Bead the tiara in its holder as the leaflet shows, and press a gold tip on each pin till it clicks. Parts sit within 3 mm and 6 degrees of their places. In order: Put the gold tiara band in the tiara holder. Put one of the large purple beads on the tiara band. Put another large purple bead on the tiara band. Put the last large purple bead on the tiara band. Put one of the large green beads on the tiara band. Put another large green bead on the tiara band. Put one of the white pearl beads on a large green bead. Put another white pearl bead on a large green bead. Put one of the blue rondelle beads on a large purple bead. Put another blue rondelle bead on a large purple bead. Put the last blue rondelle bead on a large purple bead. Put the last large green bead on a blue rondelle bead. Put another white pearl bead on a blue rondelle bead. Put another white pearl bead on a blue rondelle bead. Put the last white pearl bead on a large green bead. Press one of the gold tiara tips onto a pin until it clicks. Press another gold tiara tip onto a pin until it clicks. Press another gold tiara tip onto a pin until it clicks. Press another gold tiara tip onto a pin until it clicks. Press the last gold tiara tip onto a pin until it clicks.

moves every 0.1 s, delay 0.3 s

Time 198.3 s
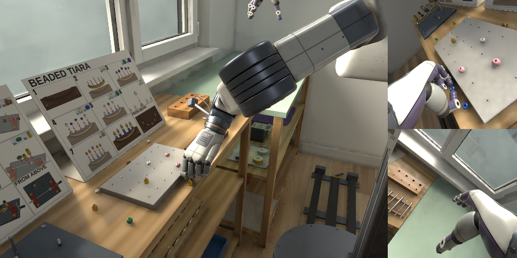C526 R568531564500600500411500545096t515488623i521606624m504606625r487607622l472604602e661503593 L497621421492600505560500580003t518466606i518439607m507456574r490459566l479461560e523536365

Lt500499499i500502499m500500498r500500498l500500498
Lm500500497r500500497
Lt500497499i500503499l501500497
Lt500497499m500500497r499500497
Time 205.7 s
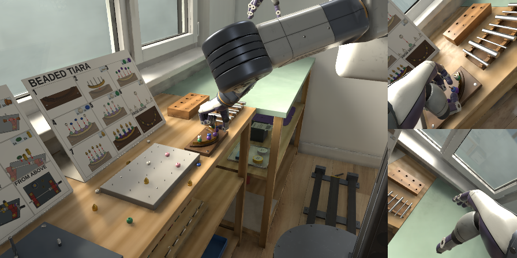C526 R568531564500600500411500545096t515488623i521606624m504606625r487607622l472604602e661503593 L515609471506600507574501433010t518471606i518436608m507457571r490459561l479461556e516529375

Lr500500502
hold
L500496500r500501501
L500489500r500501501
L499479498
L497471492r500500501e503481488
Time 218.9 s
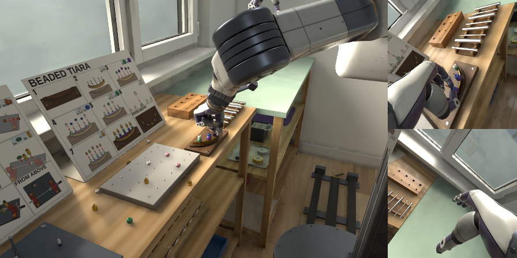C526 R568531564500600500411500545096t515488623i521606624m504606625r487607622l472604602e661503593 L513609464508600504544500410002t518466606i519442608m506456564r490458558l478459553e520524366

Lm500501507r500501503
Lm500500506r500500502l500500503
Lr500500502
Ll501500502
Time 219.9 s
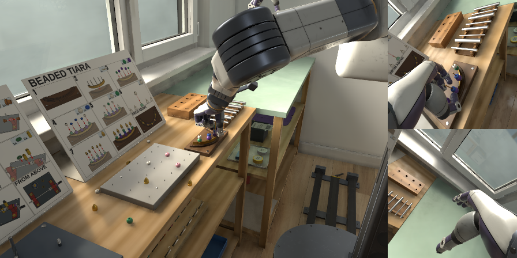C526 R568531564500600500411500545096t515488623i521606624m504606625r487607622l472604602e661503593 L513609464508600504544500410011t518471607i518434608m506457574r490459564l479460558e519524366

L496469493e505479490
L489471482500499500500
L480482467500498500500
L473496453500498499500
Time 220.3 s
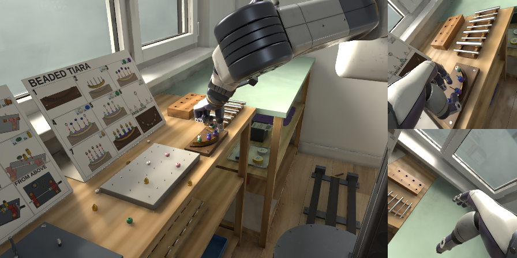C526 R568531564500600500411500545096t515488623i521606624m504606625r487607622l472604602e661503593 L513604463508600504544500410011t518471607i518434608m506457574r490459566l478461560e520522365

L470503449500498499500
L469506448500498500500
L470507449500498500500
L470507449500498500500
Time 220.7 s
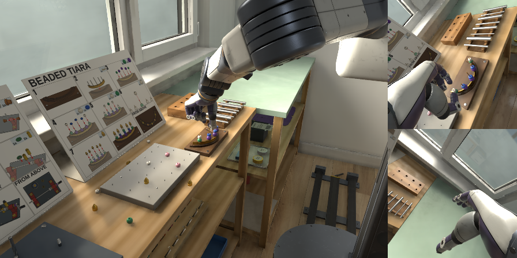C526 R568531564500600500411500545096t515488623i521606624m504606625r487607622l472604602e661503593 L504598447508600504546500411011t518471607i518434608m506457574r490459566l478461560e529514352

L470507449500498500500
L469507448500498500500
L470507449500498500500
L470507448
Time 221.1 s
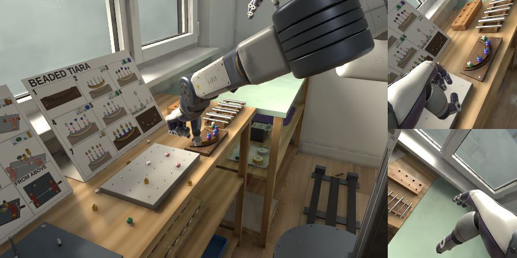C526 R569531564500600500411500545096t515488623i521606624m504606625r487607622l472604602e661503593 L492601428508600505549500413011t518471607i518434608m506457574r490459566l478461560e539515343

L470507448500498500500
L470507449
L470507449500498500500
L469507449500498500500
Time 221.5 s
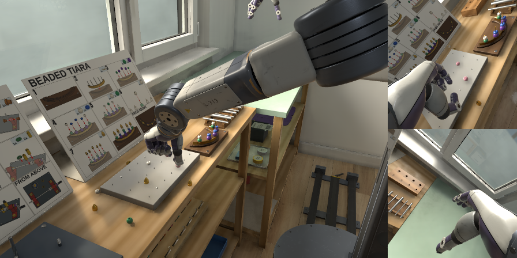C526 R568531564500600500411500545096t515488623i521606624m504606625r487607622l472604602e661503593 L480603408508600505551500414011t518471607i518434608m506457574r490459566l478461560e543516340

L469507449
L472510453499498500500
L475514458499498500500
L483518471
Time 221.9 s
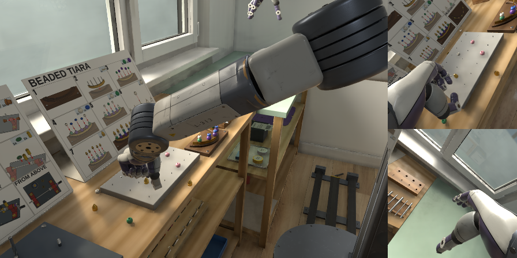C526 R568531564500600500411500545096t515488623i521606624m504606625r487607622l472604602e661503593 L470606391509599506553501415011t518471607i518434608m506457574r490459566l478461560e542517341

L490520483
L497516494
L499509498
hold
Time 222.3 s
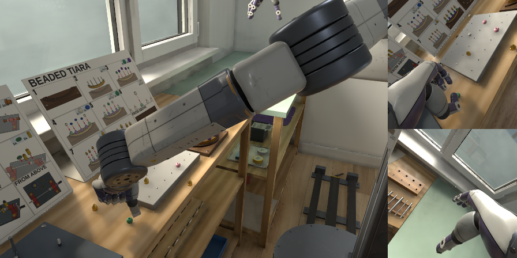C526 R568531564500600500411500545096t515488623i521606624m504606625r487607622l472604602e661503593 L461612376509599506554500416011t518471607i518434608m506457574r490459566l478461560e536521346

hold
hold
L500506500e499506501
L499512500e499511503
L500517500e499514504
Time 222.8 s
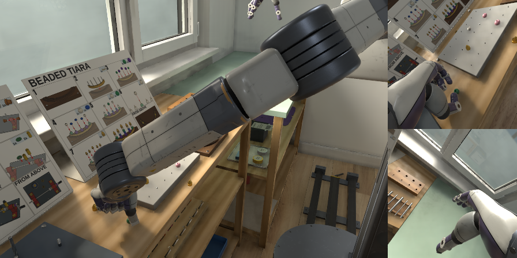C526 R568531564500600500411500545096t515488623i521606624m504606625r487607622l472604602e661503593 L461614375509599506554500416011t518471607i518434608m506457574r490459566l478461560e535522347

L500515500
L500510500
L500504500
hold
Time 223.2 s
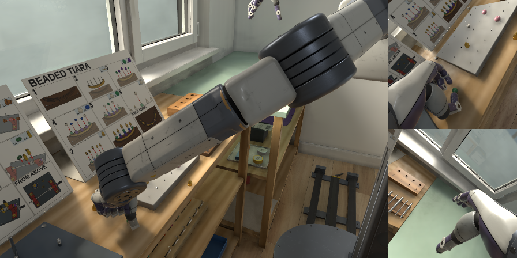C526 R568531564500600500411500545096t515488623i521606624m504606625r487607622l472604602e661503593 L461618375509599506554500416011t518471607i518434608m506457574r490459566l478461560e534525348

Lt500495500i501505500
hold
Li500505500
Li500505500
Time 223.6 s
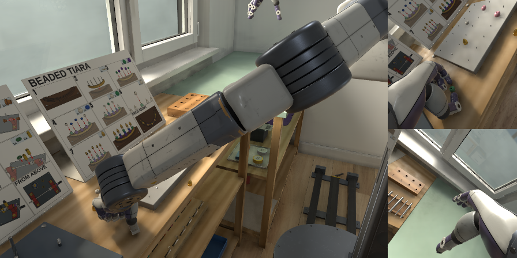C526 R569531564500600500411500545096t515488623i521606624m504606625r487607622l472604602e661503593 L461621375508599506554500416011t518471607i518434608m506457574r490459566l478461560e534527349

Li500505500
Lt500499500
Lt500501499i500501499
Lt500498498i500503498m500500497r500500498l501500498
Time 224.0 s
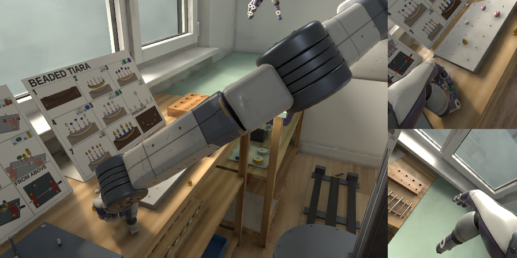C526 R568531564500600500411500545096t515488623i521606624m504606625r487607622l472604602e661503593 L461621375508599506554500416003t518467607i518440608m506457574r490459566l478461560e534527349

Li501503498r500500497
Lt501495498i501504498m500500497l501499497
Li501504498m500500497r500500497
Lm500500497r500500497l501500497
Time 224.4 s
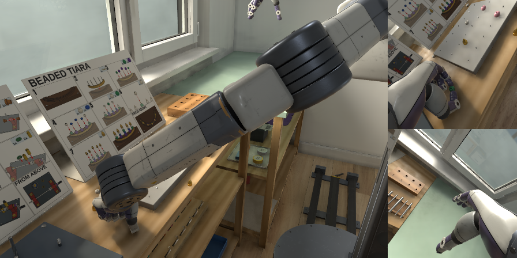C526 R568531564500600500411500545096t515488623i521606624m504606625r487607622l472604602e661503593 L461621375509599506554500416002t518467606i518442607m506457573r490459565l479461559e534527349

Lm500500497l500500498
Lm500500497r500500497l500500498
L500499500m500500497l500500498
L499497500
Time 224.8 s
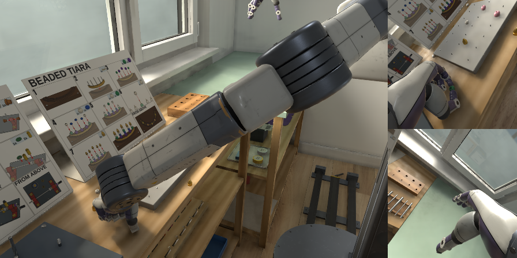C526 R568531564500600500411500545096t515488623i521606624m504606625r487607622l472604602e661503593 L461621375509599506554500416001t518466606i519443607m506457569r490459562l479460556e534527349

L499495500i501505499m500500497r500499497l500499498
L500494500
L500495500
L500497500i500504497m500499499r500499499l500499499
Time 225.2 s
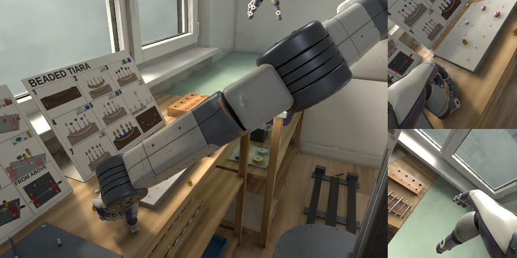C526 R568531564500600500411500545096t515488623i521606624m504606625r487607622l472604602e661503593 L461620375508599506554500416001t518466606i519442607m506457566r490460559l479460553e534527349

hold
hold
Lm500499499r499499499
L500499500
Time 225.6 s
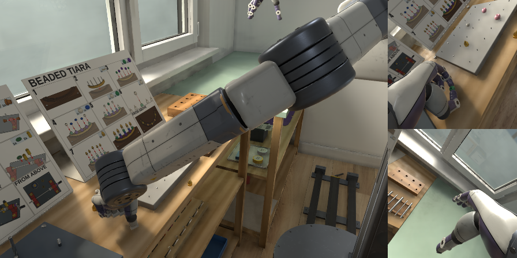C526 R568531564500600500411500545096t515488623i521606624m504606625r487607622l472604602e661503593 L461618375509599506554500416001t518466606i519443608m506457564r490459557l478459552e535526348

L500493500
L501486501
L504480507
L508480513
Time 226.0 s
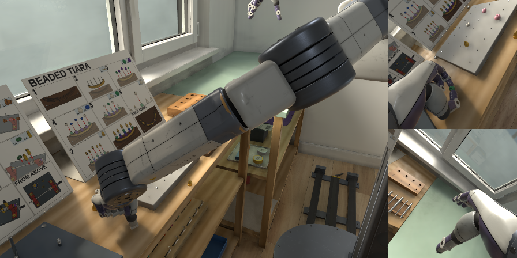C526 R568531564500600500411500545096t515488623i521606624m504606625r487607622l472604602e661503593 L461618375509599506554500416002t518466606i518443607m506455562r490458556l478458551e535526348

L512482521
L516486527
L521489536501501500500
L526490544501502500500
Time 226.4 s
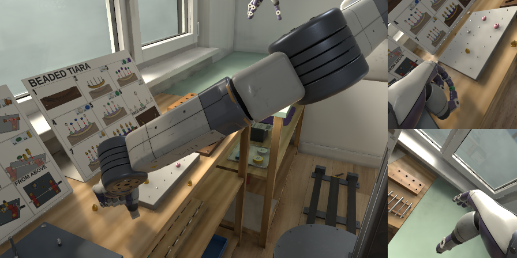C526 R568531564500600500411500545096t515488623i521606624m504606625r487607622l472604602e661503593 L463611379508599505554500416002t518466606i518443607m506455562r490457556l478458551e539521344

L529490548
L529489549500502500500
L529489549
L529490549500502499500
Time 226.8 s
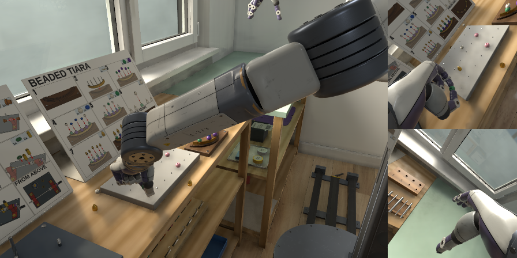C526 R568531564500600500411500545096t515488623i521606624m504606625r487607622l472604602e661503593 L470607391509599506554500416002t518466606i518443607m506455562r490457556l478458551e542519341

L530490551
L529489550
L530489550501501500500
L530490549501502500500
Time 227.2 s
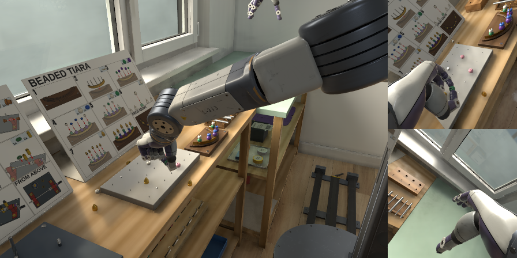C526 R568531564500600500411500545096t515488623i521606624m504606625r487607622l472604602e661503593 L481603409509599505552500414002t518466606i518443607m506455562r490457556l478458551e544518340

L530491549
L529490550
L529489551500501499500e477505520
L529490550500502500500e475506524
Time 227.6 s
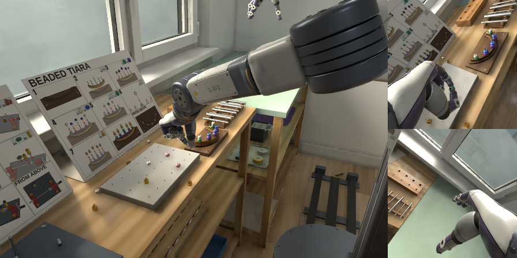C526 R568531564500600500411500545096t515488623i521606624m504606625r487607622l472604602e661503593 L493599429509599505550500413002t518466606i518443607m506455562r490457556l478458551e541518342

L527491546e476506524
L525493541500501500500
L520498534
L516506526
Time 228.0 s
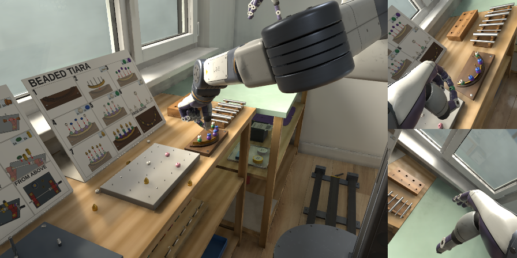C526 R568531564500600500411500545096t515488623i521606624m504606625r487607622l472604602e661503593 L504595448509599505548500412002t518466606i518443607m506455562r490457556l478458551e533521349

L510513516
L505515508
L502511503
hold
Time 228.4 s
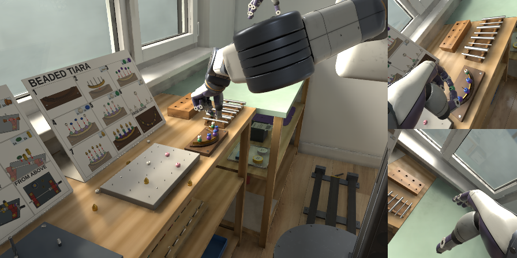C526 R568531564500600500411500545096t515488623i521606624m504606625r487607622l472604602e661503593 L513595463509599505547500412002t518466606i518443607m506455562r490457556l478458551e524525359

hold
hold
L499503500
L499506500
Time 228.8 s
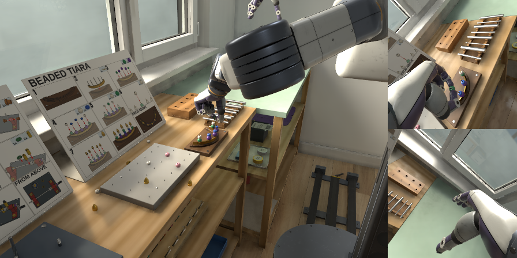C526 R568531564500600500411500545096t515488623i521606624m504606625r487607622l472604602e661503593 L514599464509599505547500412002t518466606i518443607m506455562r490457556l478458551e524527360

L499507500
L500507500
L500509500
L500513500
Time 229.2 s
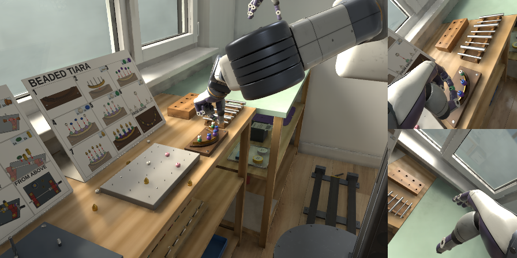C526 R568531564500600500411500545096t515488623i521606624m504606625r487607622l472604602e661503593 L513600464509599505547500412002t518466606i518443607m506455562r490457556l478458551e524528360

L500515500
L500515500t500497499i501503499
L500510500t500499500i500501500
Lt500501500i500499500
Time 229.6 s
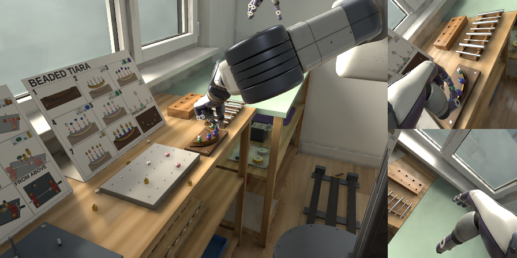C526 R568531564500600500411500545096t515488623i521606624m504606625r487607622l472604602e661503593 L514604464509599505547500412002t518466606i518443607m506455562r490457556l478458551e524529361

Lt500503500i499497499
Lt500505500i499495499
hold
Lt500502500i500496501m500501503r500501502l500501502
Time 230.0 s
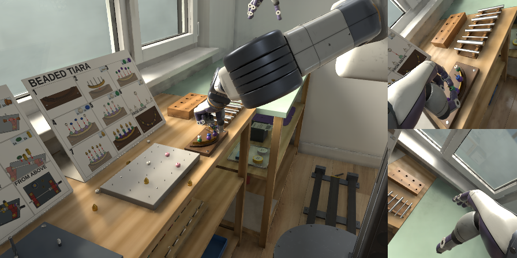C526 R568531564500600500411500545096t515488623i521606624m504606625r487607622l472604602e661503593 L514607464509599505547500412004t518467606i518442608m506455562r490457556l478458551e524531362

Lm500502507r500501504l501502503
Lm500502508r501503505l501502505
Lt499500500m500501507r500501506l501501503
Li499500500m500499505
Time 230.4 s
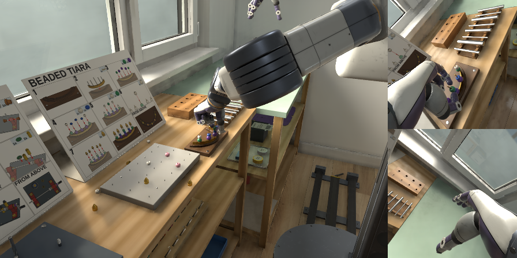C526 R568531564500600500411500545096t515488623i521606624m504606625r487607622l472604602e661503593 L514607464509599505547500412010t518471606i518436608m506456564r490458557l478459552e524531362

Lr500499503l500500502
Lm500499502r500500502
Lr500500502
L500497500m500500501r500500502l500500502
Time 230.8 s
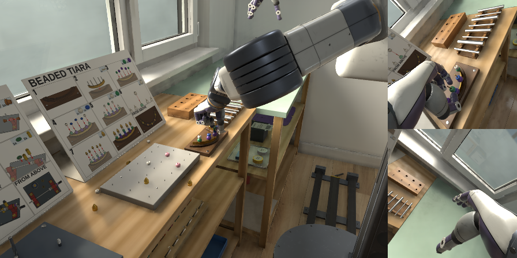C526 R568531564500600500411500545096t515488623i521606624m504606625r487607622l472604602e661503593 L514607464509599505547500412010t518471606i518436608m506457573r490460563l479461556e524531362

L500491500
L497482498r500500501
L492474495l501500501
L483476487500503500500
L473486479500509500500
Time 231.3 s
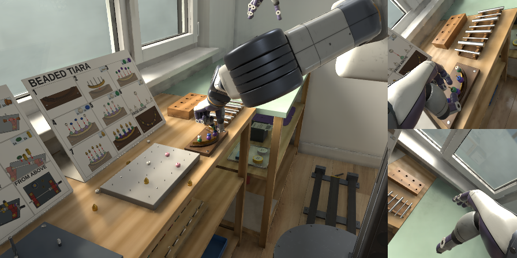C526 R568531564500600500411500545096t515488623i521606624m504606625r487607622l472604602e661503593 L513605464509599505547500412010t517471606i518436608m506456574r490460566l478461559e524530362

L463497472500512500500
L457503469500513500500
L455506467500513500500
L455506467500513500500
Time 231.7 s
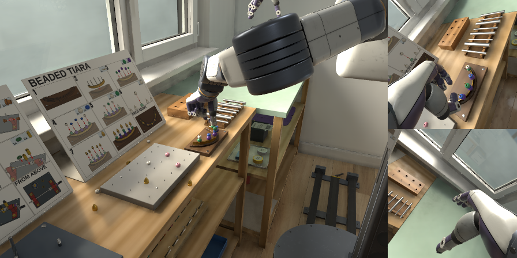C526 R569531564500600500411500545096t515488623i521606624m504606625r487607622l472604602e661503593 L506598458509599504541500409010t517471606i518436608m506456574r490460566l479461560e526525357

L456506467500513500500e498503503
L456507467500513500500e495505507
L456507467500513500500e492507511
L457508467500514500500e490510515
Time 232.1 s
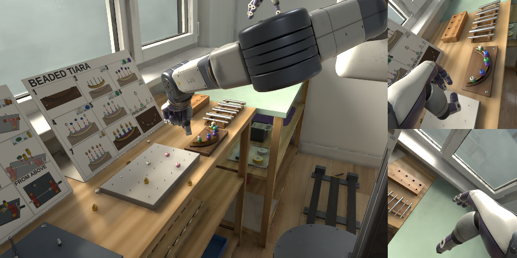C526 R568531564500600500411500545096t515488623i521606624m504606625r487607622l472604602e661503593 L489600446510599502526500403010t517471606i518436608m506456574r490460566l479461560e527523355

L463509472500512500500e489511517
L471514478500509500500e489511518
L480518485
L489519492499502501500
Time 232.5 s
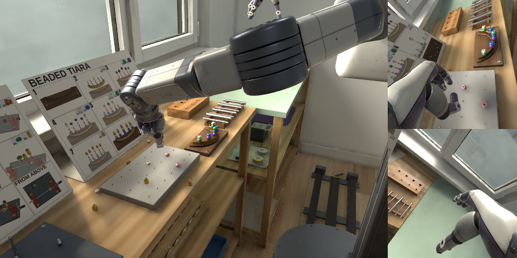C526 R568531564500600500411500545096t515488623i521606624m504606625r487607622l472604602e661503593 L472602433511599501508500400010t517471606i518436608m506456574r490460566l479461560e525525359

L495515496
hold
L500502500500500500500
hold
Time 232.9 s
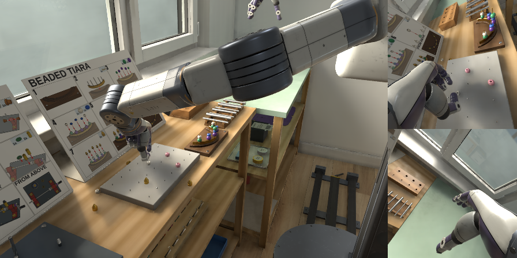C526 R568531564500600500411500545096t515488623i521606624m504606625r487607622l472604602e661503593 L465609428511599500502500400010t517471606i518436608m506456574r490460566l479461560e521530365

hold
L500506500
L500513500
L500517500
L500516500
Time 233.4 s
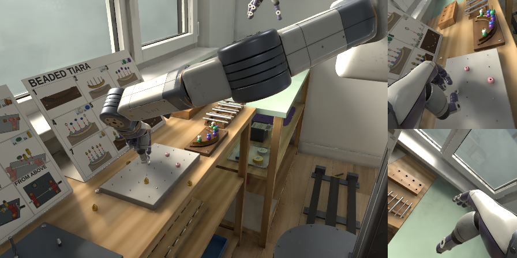C526 R568531564500600500411500545096t515488623i521606624m504606625r487607622l472604602e661503593 L465610428511599500502500400010t517471606i518436608m506456574r490460566l479461560e521530365

L500510500
hold
hold
Lt500495500i501505500
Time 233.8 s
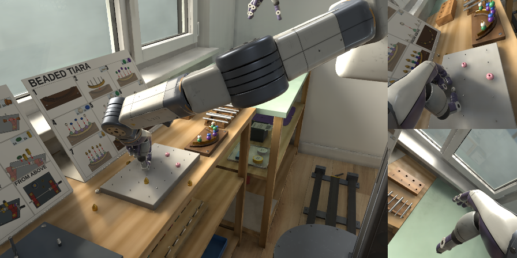C526 R568531564500600500411500545096t515488623i521606624m504606625r487607622l472604602e661503593 L465616428511599500502500400010t517471606i518436608m506456574r490460566l479461560e521534367

hold
hold
Li500505500
Lt500498500i500505500
Li500505500
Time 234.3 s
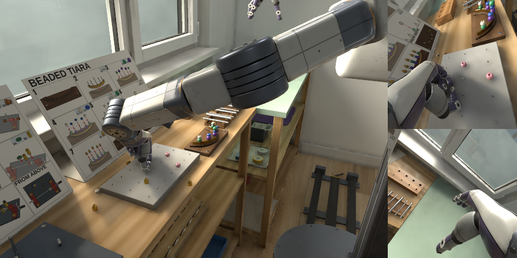C526 R568531564500600500411500545096t515488623i521606624m504606625r487607622l472604602e661503593 L465616428511599500502500400004t517467606i518440608m506456574r490460566l479461560e521534367

Lt500501499i500501499
L500501500t501498498i501502498m500500498r500500498l500500498
Lt501495497i501504497m500500497r500500497
Lm500500497l501500497
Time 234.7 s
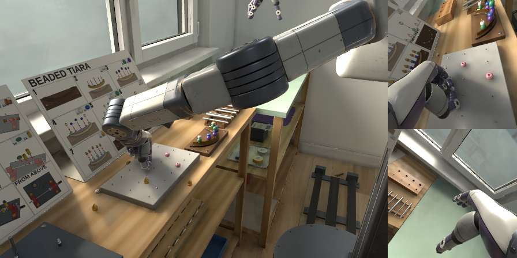C526 R569531564500600500411500545096t515488623i521606624m504606625r487607622l472604602e661503593 L465616428511599500502500400001t517466607i518443608m506456574r490460566l479461560e521534367

Lt500495498i500505498m500500497r500500497
Li501505498m500500497r500500497l501499498
Lt500495498m500500497l500500498
Li501506498m500500497r500500497l500500498
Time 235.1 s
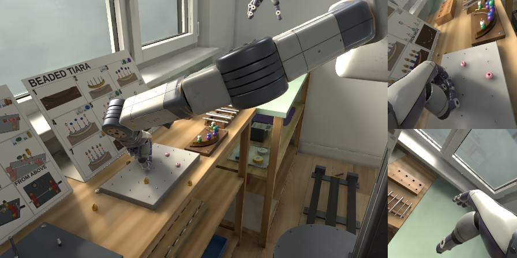C526 R568531564500600500411500545096t515488623i521606624m504606625r487607622l472604602e661503593 L465616427511599500502500400000t518465605i519444607m506456571r490460564l479461557e521534367

Lm500500497l500500498
hold
L500499500t501495498m500500497r500499497l500499498
L500497500
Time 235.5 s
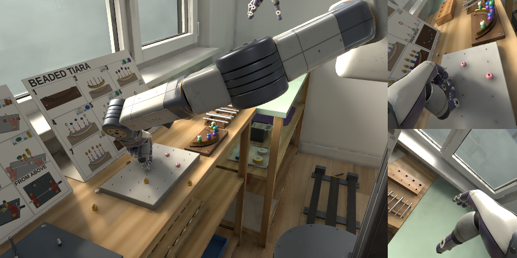C526 R568531564500600500411500545096t515488623i521606624m504606625r487607622l472604602e661503593 L465616428511599500502500400000t517465605i519444607m506456568r490460561l479460555e521534367

L500495500
L500494500m500499498r500499499l500499499
L500495500
hold
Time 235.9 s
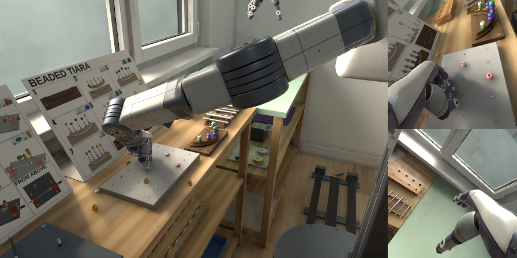C526 R568531564500600500411500545096t515488623i521606624m504606625r487607622l472604602e661503593 L465615428511599500502500400000t517465606i519445608m507456564r490459557l479459552e521533367

Lr499499499
hold
hold
L500493500
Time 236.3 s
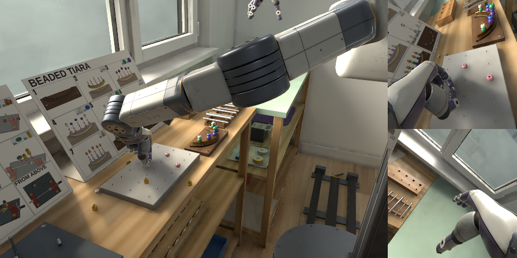C526 R568531564500600500411500545096t515488623i521606624m504606625r487607622l472604602e661503593 L465614428511599500502500400000t517465606i519445608m507455563r490458556l478458551e521533366

L501486501
L505480504
L511480508
L516483511500496500500
L520487513500491500500e508485484
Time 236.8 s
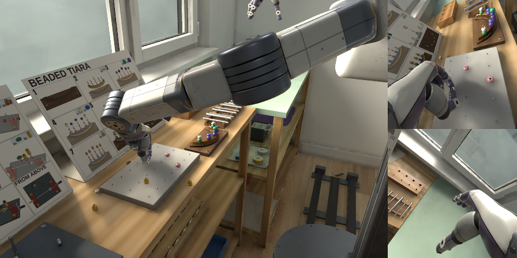C526 R568531564500600500411500545096t515488623i521606624m504606625r487607622l472604602e661503593 L466610428511599500502500400000t517465606i519445608m507455563r490458556l478458551e522531365

L529489519500486500500
L537489526500484500500
L544488531501483500500
L547487533501483500500
